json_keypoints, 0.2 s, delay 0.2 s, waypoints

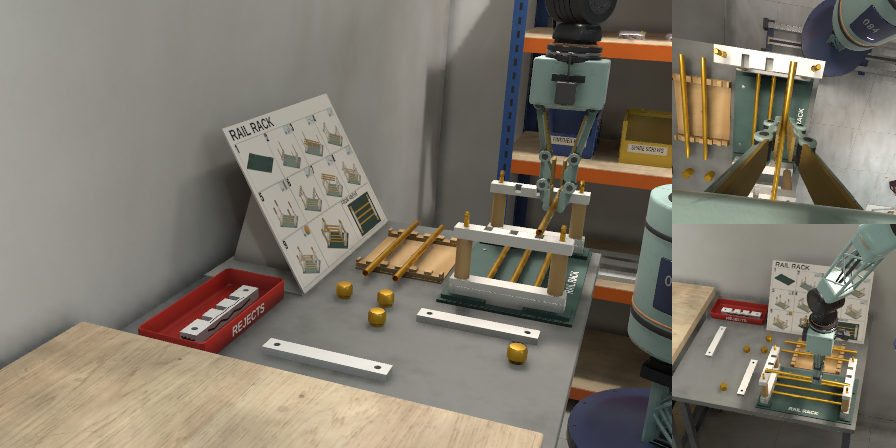R 507 -135 943, 4 2 -100, -36 93 0, 10. Base. Camera 1700 452 1316, -69 -65 -32, -69 72 3
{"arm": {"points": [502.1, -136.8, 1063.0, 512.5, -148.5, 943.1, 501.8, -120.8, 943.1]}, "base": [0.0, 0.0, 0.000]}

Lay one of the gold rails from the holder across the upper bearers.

{"arm": {"points": [507.7, -133.6, 1058.1, 512.6, -143.0, 938.2, 505.4, -124.3, 938.1]}, "base": [0.1, -0.4, 0.000]}
